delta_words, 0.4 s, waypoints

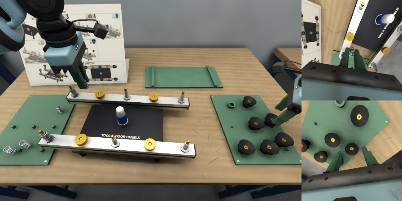R 407 367 254, 0 100 0, 60 0 80, 60. L -195 274 303, 0 100 0, 7 0 -100, 15. Base. Head 0 50. Camera 1283, 0 76 65, 100 0 0

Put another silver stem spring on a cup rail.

R right 0 tipaway 0 L right 94 away 6 tipaway 0 close 15
